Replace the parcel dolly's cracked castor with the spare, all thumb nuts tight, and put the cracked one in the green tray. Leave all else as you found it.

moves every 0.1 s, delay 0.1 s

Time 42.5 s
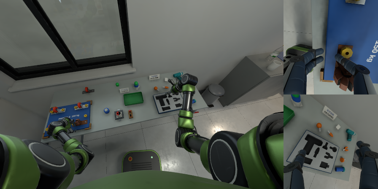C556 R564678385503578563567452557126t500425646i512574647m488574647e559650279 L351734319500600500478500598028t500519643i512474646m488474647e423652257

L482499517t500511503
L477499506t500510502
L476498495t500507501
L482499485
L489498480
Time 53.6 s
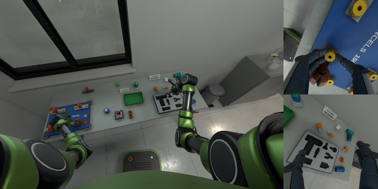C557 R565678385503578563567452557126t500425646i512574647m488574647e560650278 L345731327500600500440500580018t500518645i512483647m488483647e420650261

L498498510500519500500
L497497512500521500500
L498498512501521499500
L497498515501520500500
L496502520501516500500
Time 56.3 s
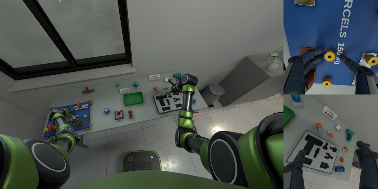C557 R565678385503578563567452557126t500425646i512574647m488574647e560650278 L342735341500600500478500598044t500531645i512470647m488470646e405640274

L501482499
L501469499501503501500
L501459498502509503500
L502456497503515505500
L504460495504519506500
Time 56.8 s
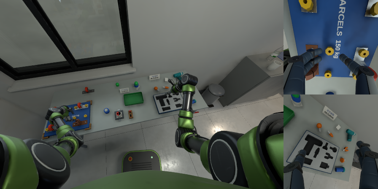C557 R565678385503578563567452557126t500425646i512574647m488574647e560650278 L342726341498600501484498599044t500531645i512470647m488470646e409643271

L506470493504521507500
L508481491504522507500
L509490489504522507500
L510495488505523507500
L511497488505523507500
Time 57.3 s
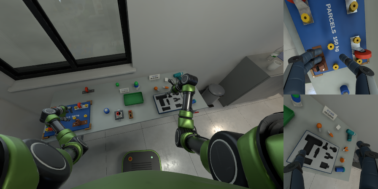C557 R565678385503578563567452557126t500425646i512574647m488574647e560650278 L344716338490599509515493599044t500531645i512470647m488470646e415648264

L511498487505523507500
L511498488505523507500
L512499487504522507500
L511498488504522507500
L511499487504522507500
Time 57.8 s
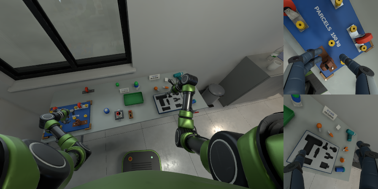C557 R565678385503578563567452557126t500425646i512574647m488574647e560650278 L349715334484597520547489588044t500531645i512470647m488470646e420650259

L510498488505523507500
L511499487505523507500
L511499487505523507500
L511498487504523507500
L510498487504522507500
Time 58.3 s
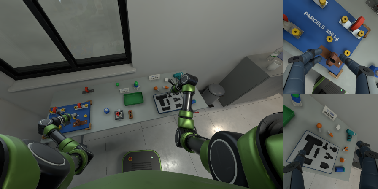C557 R565678385503578563567452557126t500425646i512574647m488574647e560650278 L353715329483593532574491567044t500531645i512470647m488470646e423652255

L510499487504522507500
L510499487504522507500
L510499487504523507500
L510501489504522506500
L509505491504521506500
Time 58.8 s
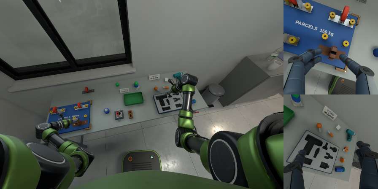C557 R565678385503578563567452557126t500425646i512574647m488574647e560650278 L357714324485589543592496539044t500531645i512470647m488470646e424652253

L506511496503516505500
L503517502502511503500
L501522506
L499523508
L499519506
